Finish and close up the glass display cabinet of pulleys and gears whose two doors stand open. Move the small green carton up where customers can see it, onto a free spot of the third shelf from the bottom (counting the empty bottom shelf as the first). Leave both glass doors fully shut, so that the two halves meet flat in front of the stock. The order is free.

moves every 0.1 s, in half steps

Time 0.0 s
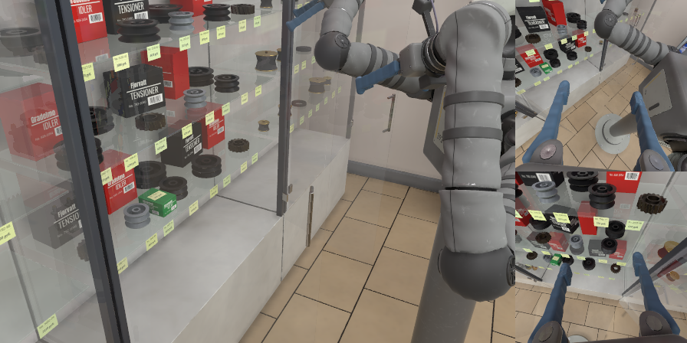C528 R527563630421556525521486597124e550569548 L568569469483554583598501520124e581608376

hold
R490506497
R474518493504502499500
R450536487505504496500
R428556478507506495500
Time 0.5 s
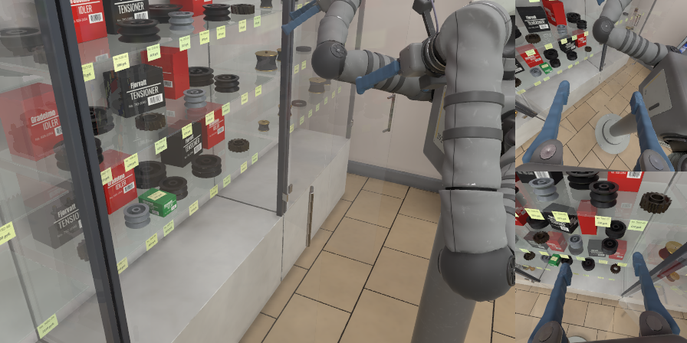C528 R523567629422557527522484596124e549575548 L568569469483554583598501520124e581608376

R413572469506504493500
R406584457506504493500
R404590445506504493500e504676505
R407592437504504494500e515672507
R413594428502504495500
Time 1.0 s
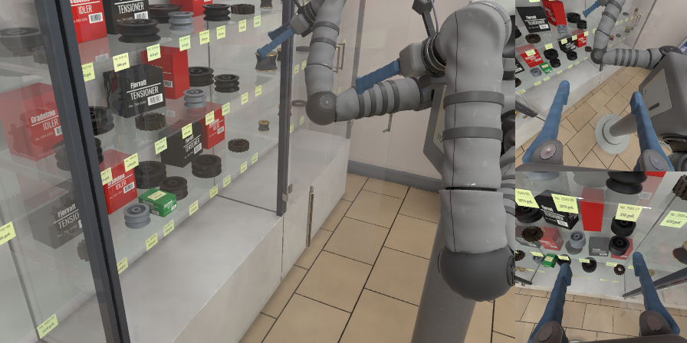C528 R504583620426559533525479594124e547609549 L568569469483554583598501520124e581608376

R420596424500506494494
R426600419499508492500
R431600415499510492490
R436602417498512494500
R440602416498512494487
